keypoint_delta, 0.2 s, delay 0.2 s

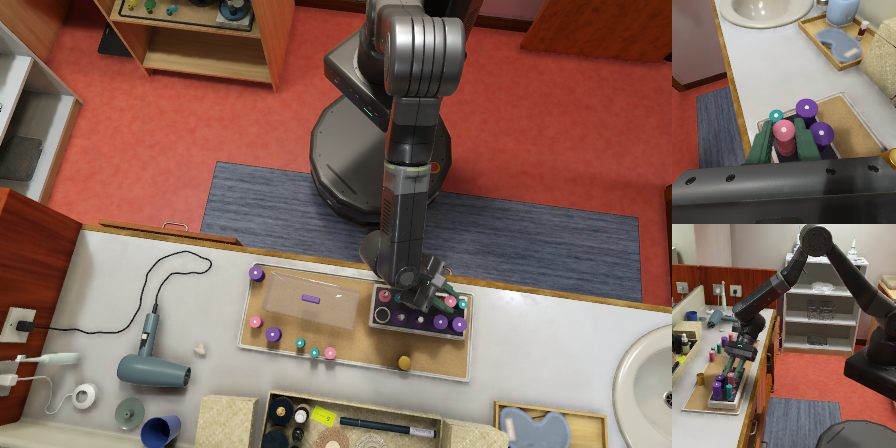R 246 960 96, 71 62 -35, -44 0 -90, 25. Camera 1073, 0 96 27, 100 0 0

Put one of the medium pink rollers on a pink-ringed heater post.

R500523500498501496502501504
